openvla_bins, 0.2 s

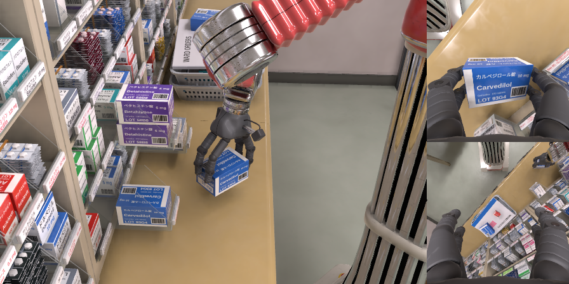R 156 -614 1141, 1 81 58, -76 39 -53, 126, tips 18 -74 147, 18 74 147, -18 74 147, -18 -74 147. L 23 60 1157, -17 88 44, -74 18 -65, 105, tips 18 61 148, 18 -59 147, -18 -60 147, -18 59 147. Camera 806, -1 -81 -58

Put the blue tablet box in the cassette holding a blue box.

128 128 128 128 128 128 255 128 128 128 128 128 128 128 128 128 128 128 128 143 125 98 127 154 147 182 128 128 128 128 128 128 128 128 128 128 128 128
